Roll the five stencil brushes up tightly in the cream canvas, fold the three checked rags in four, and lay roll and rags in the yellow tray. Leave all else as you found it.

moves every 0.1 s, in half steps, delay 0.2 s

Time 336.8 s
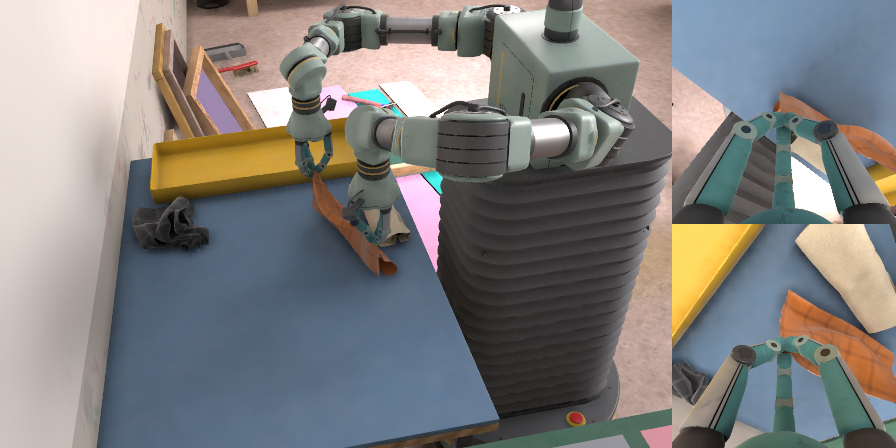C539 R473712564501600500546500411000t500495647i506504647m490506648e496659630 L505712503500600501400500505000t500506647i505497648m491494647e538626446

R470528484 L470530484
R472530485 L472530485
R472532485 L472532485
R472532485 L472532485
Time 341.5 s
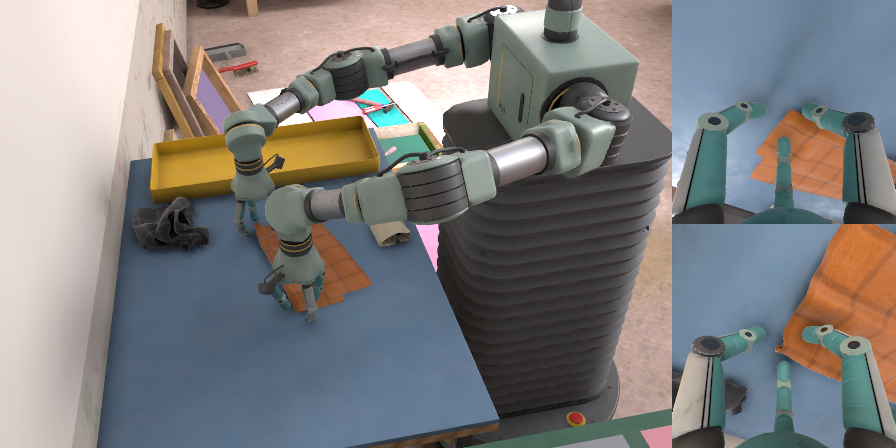C539 R442737549500600500539500408049t500467646i528516646m471516646e495671596 L469737483500600501401500513050t500533647i528484646m472483647e526648453

R495496504 L498496495
R496498503m501500500 L498496495
hold
R503496504
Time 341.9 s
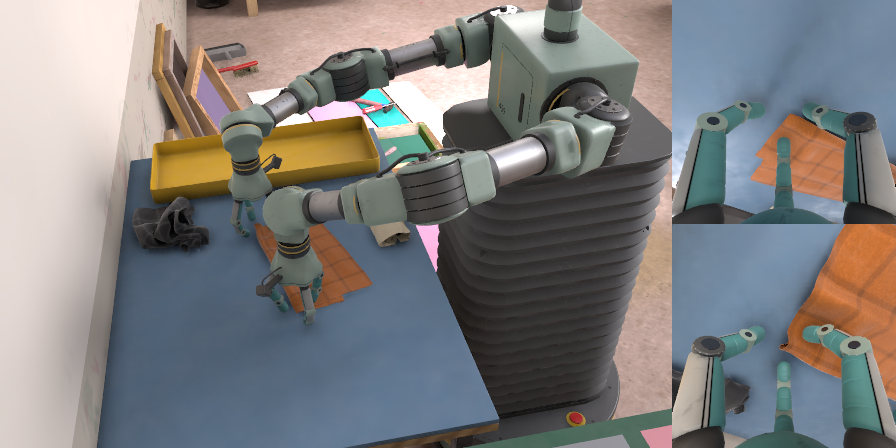C539 R440737550500600500539500408050t500467647i529517647m471517646e496671594 L468737482500600500401500513050t500533646i528484646m472483646e526648453

hold
R504496505
hold
R505496503 L501496503
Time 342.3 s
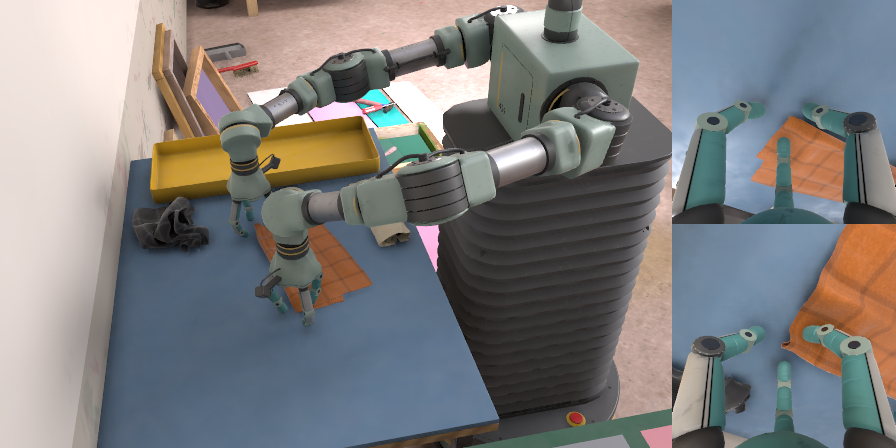C539 R440737549500600500539500408050t500467647i529517647m472517646e496670593 L468737482500600501401500513050t500533646i528484646m472483646e526648453

R504486502 L501486503
R504476502 L501476503500502500500
R511464504500496500500 L509464509500504500500
R524462506500492500500 L518462517500508500500
R542470511500484500500 L533468532500512500500e504472502
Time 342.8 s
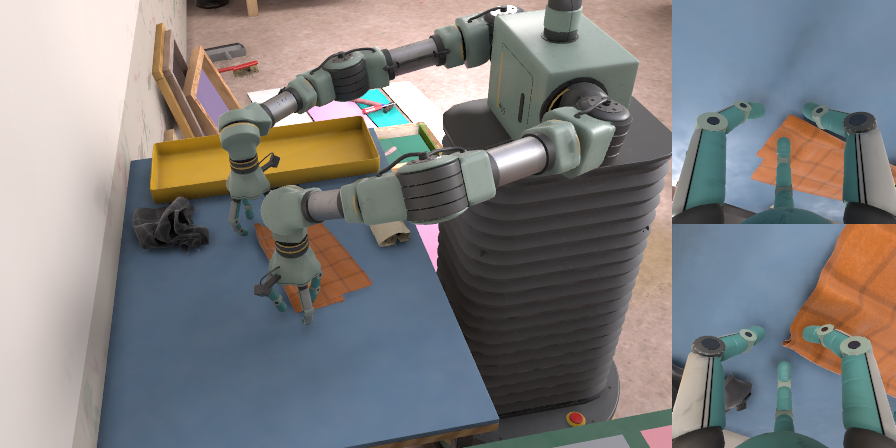C539 R439735549500600500539500408050t500467647i529517647m472517646e496669593 L467735482500600501401500514050t500533646i528484646m472483646e526647453

R556482515500478500500 L547482544500516500500
R564492517500474500500 L556492551500518500500
R564496517500472500500 L558498552498518499500
R565498515500472500500 L558498552498520499500
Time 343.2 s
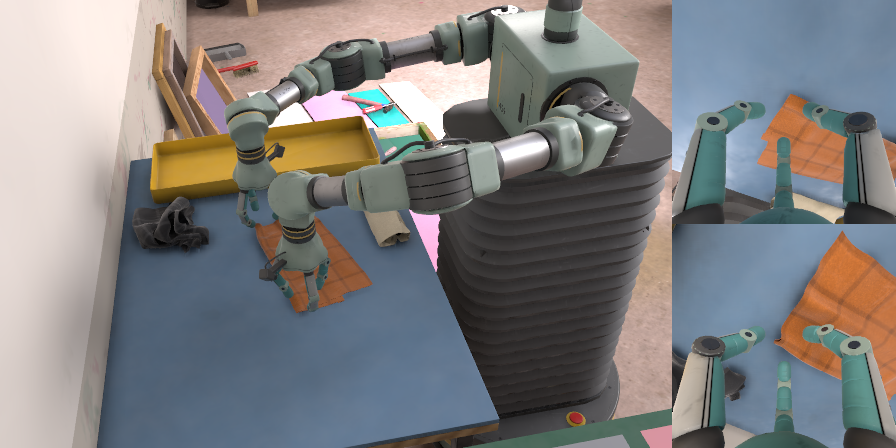C539 R445730551500600500546500411050t500467647i529517647m472517646e494667602 L472730486500600501402499520050t500533646i528484646m472483646e528642452

R567498516498474499500 L556498551500520500500
R567498516499474497500 L556496551500520500500
R567498516499474497500 L556496551500518500500
R565496515501472498500 L558496552500518500500
